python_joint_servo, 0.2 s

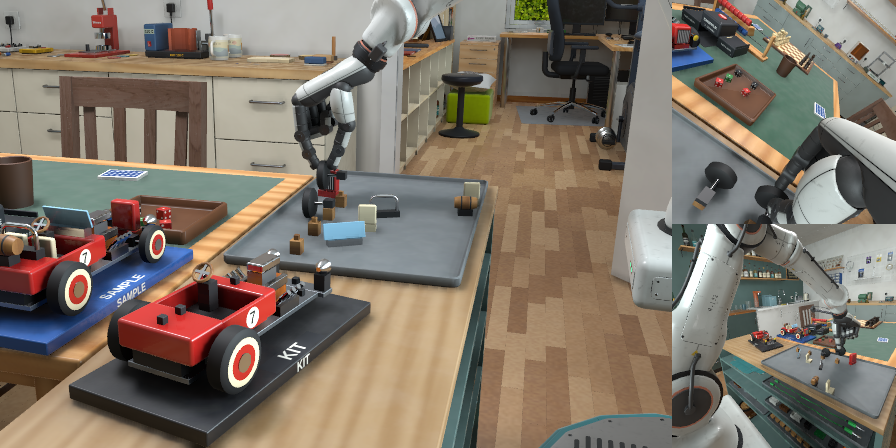R joints 2 21 99 1 28 -19, 731 10 842, 0 0 -100, 100 6 0, 3, tips 21 47 176, 23 79 178, 9 64 89, -14 60 80, -31 60 72. Torso joints 363. Base. Camera 292 1278 1137, 29 -91 -30, -95 -31 1
arm.servo_j([0.037, 0.361, 1.724, 0.025, 0.480, -0.335])
arm.gripper.move(0.003)
arm.move_thumb(0.021, 0.047, 0.176)
arm.move_index(0.023, 0.079, 0.178)
arm.move_middle(0.009, 0.064, 0.089)
arm.move_ring(-0.014, 0.060, 0.080)
arm.move_little(-0.031, 0.060, 0.072)
torso.move(0.363)
base.move(0.000, 0.000, 0.000)

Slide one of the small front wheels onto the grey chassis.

arm.servo_j([0.035, 0.347, 1.710, 0.005, 0.512, -0.329])
arm.gripper.move(0.000)
arm.move_thumb(0.023, 0.061, 0.173)
arm.move_index(0.025, 0.067, 0.173)
arm.move_middle(0.009, 0.063, 0.089)
arm.move_ring(-0.015, 0.061, 0.079)
